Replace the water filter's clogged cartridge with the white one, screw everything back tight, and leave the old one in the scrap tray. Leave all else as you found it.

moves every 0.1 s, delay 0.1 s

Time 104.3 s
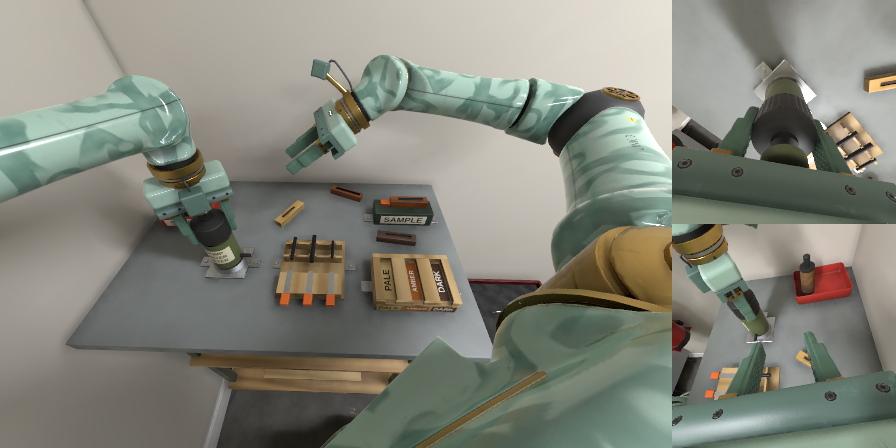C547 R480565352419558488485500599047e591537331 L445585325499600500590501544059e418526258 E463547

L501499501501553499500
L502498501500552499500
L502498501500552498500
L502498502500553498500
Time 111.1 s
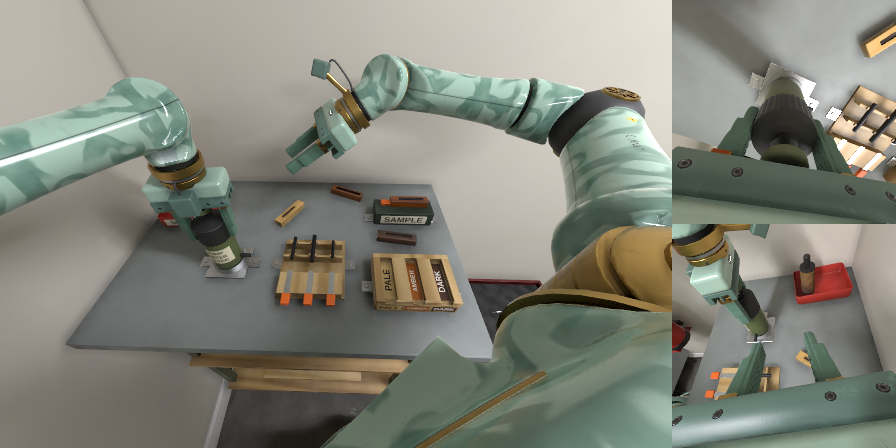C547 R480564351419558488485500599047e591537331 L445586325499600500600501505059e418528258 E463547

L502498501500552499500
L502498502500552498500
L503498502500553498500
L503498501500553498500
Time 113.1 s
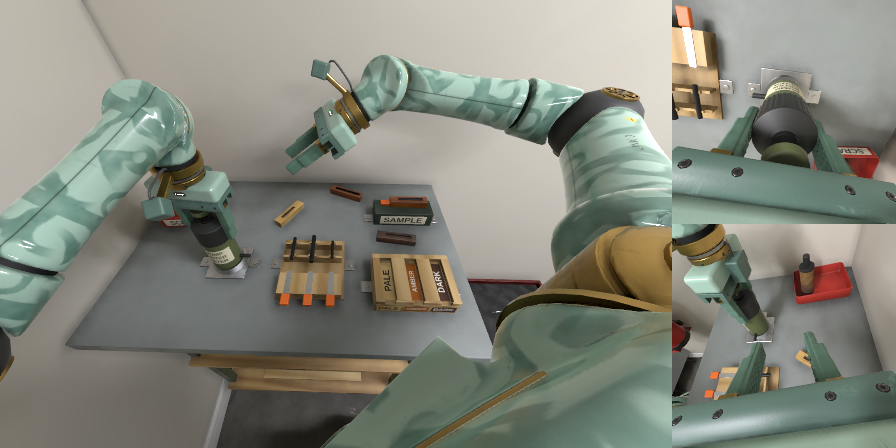C547 R480565352419558488485500599047e591537331 L445587325500600500401500516059e422552259 E463547

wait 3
L501497499
L501496499
hold
hold
L501495499500503500521
hold
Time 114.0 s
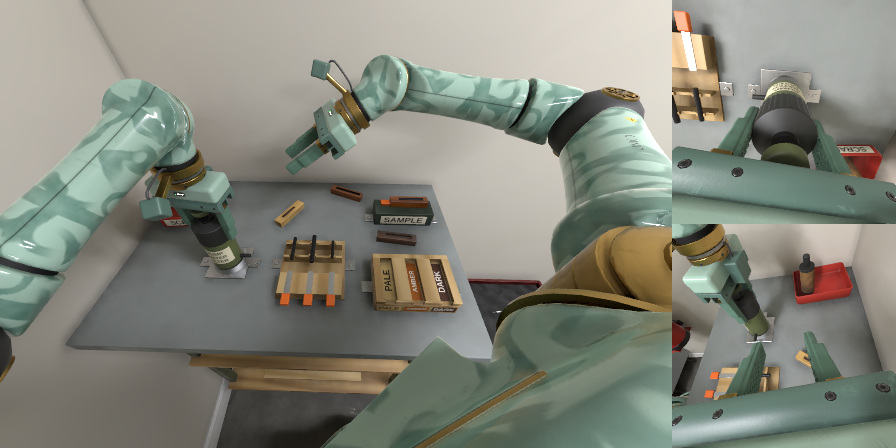C547 R480565351419558488485500599047e591537330 L445587325500600500402500517059e422552259 E463547

hold
hold
L500496499
L500484499
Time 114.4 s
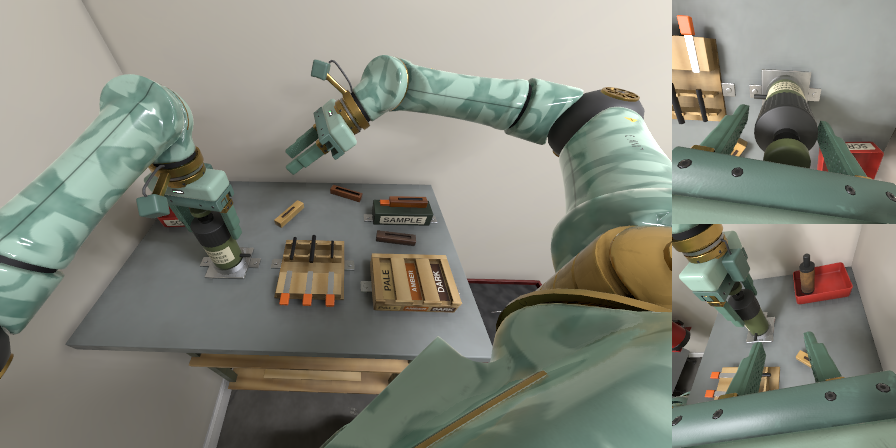C547 R480565352419558488485500599047e591537331 L445586325500600500402500520080e422551259 E463547

L500471499
L500464499
L500460499e498464501
L501459497
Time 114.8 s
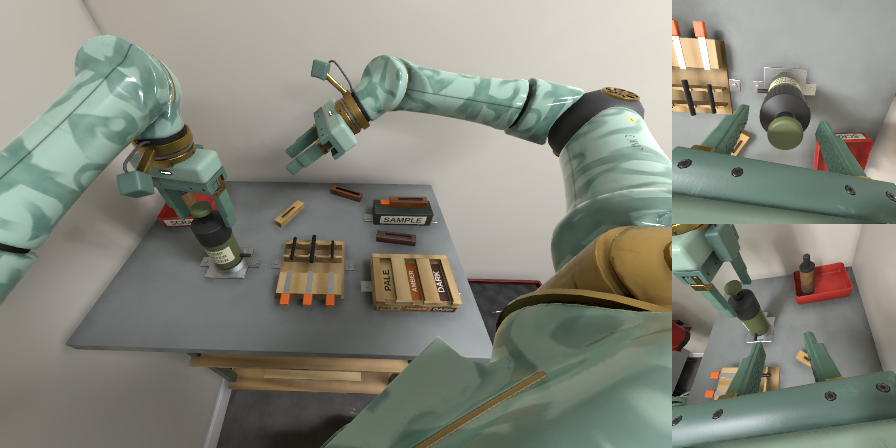C547 R480565352419558488485500599047e591537331 L445575325500600500402500520080e421543260 E463547

L502461493
L503465487
L504469483e489468489
L504474483
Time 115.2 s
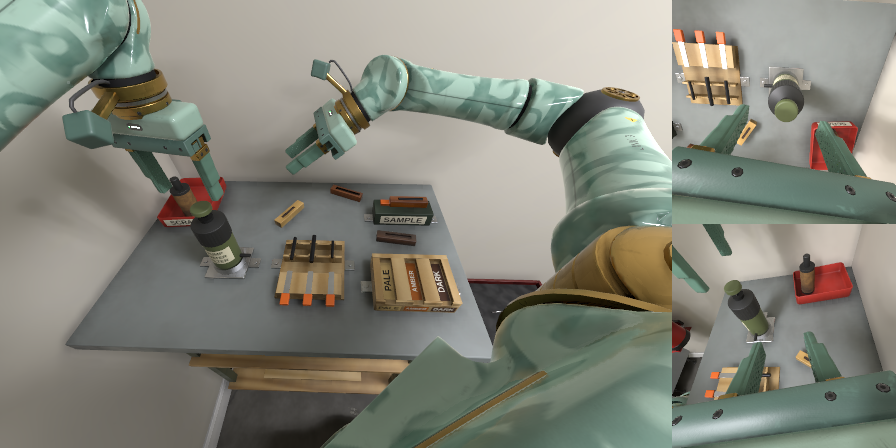C547 R480565351419558488485500599047e591537331 L446558322500600500402500520080e419528259 E463547

L503481487
L502490493
hold
hold
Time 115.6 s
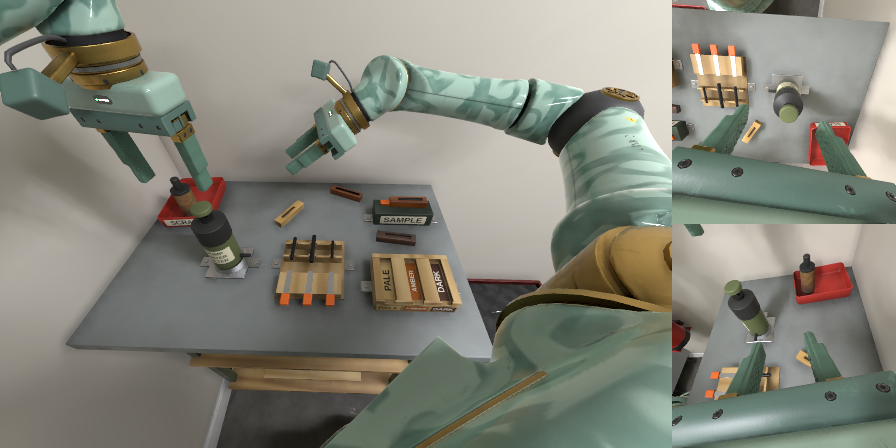C547 R480565352419558488485500599047e591537331 L447550317500600501402500520080e416520256 E463547

hold
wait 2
L500501500
hold
L500500500
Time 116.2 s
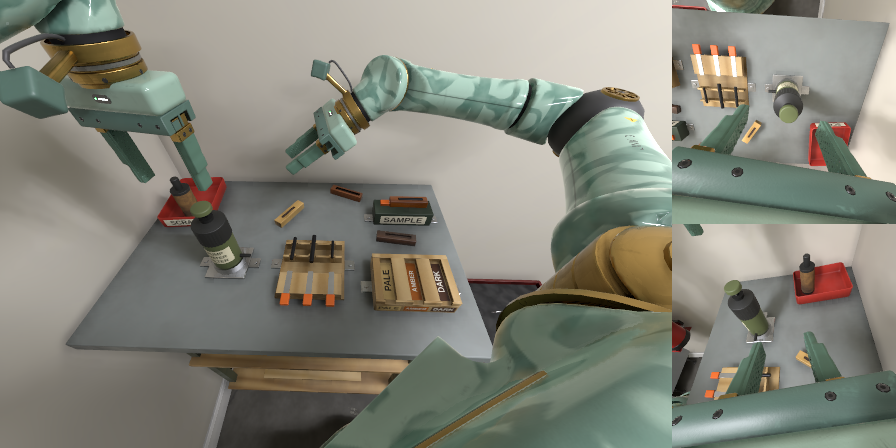C547 R480565352419558488485500599047e591537331 L447550317500600500402500520080e417520256 E463547

hold
hold
hold
hold
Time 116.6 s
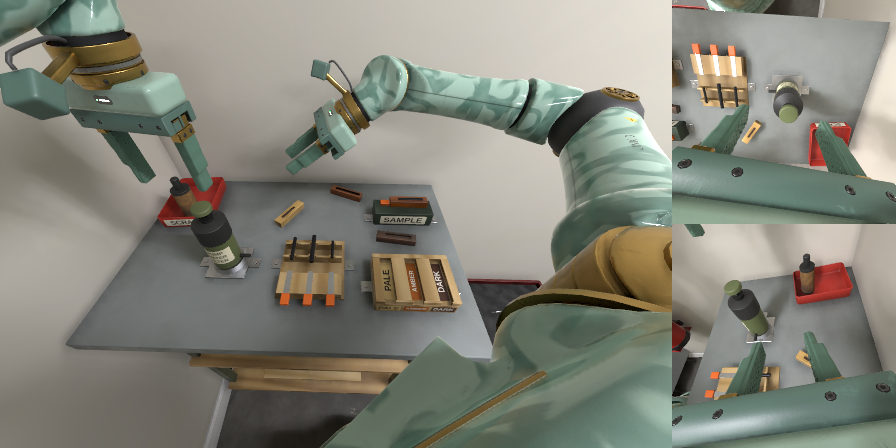C547 R480565352419558488485500599047e591537331 L447550317500600500402500520080e417520256 E463547

hold
hold
hold
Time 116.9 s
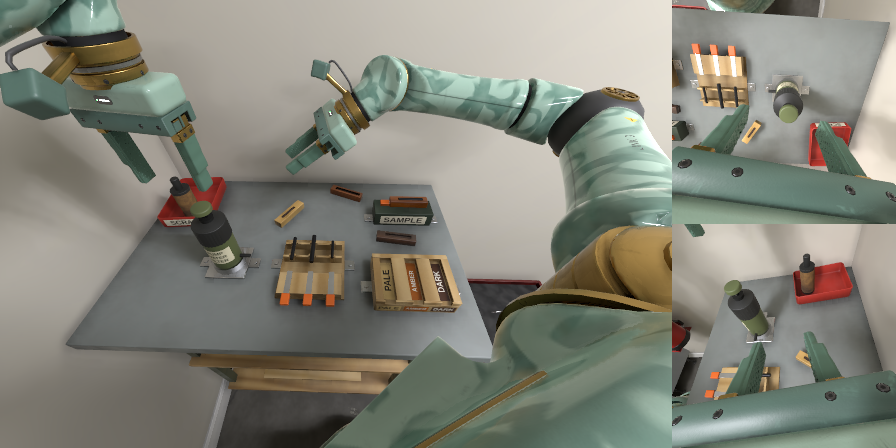C547 R480565352419558488485500599047e591537331 L447550317500600500402500520080e417520256 E463547

hold
hold
hold
hold
hold
hold
hold
hold
hold
hold
L500500499
done
